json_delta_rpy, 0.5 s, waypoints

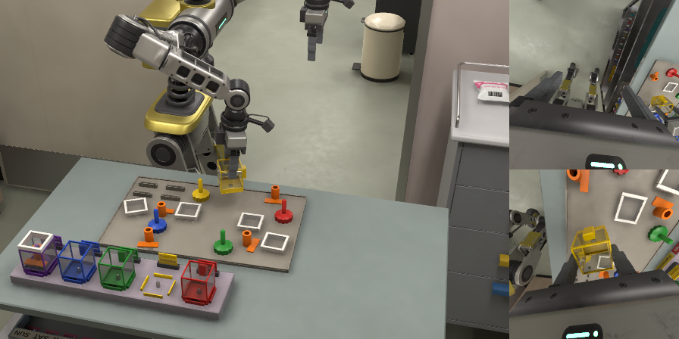R 254 -437 129, -9 -4 -99, 42 -91 -1, 58. L 400 -53 307, 0 0 -100, 0 -100 0, 110. Base. Camera 676 -1867 1123, -20 80 -56, 97 24 0

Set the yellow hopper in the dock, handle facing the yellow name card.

{"right": {"position": {"x": -25.5, "y": -135.5, "z": 34.6}, "rotation": {"roll": -0.1, "pitch": -0.2, "yaw": 24.3}, "grip": 0.48}, "left": {"position": {"x": 0.0, "y": -0.2, "z": 0.0}}}
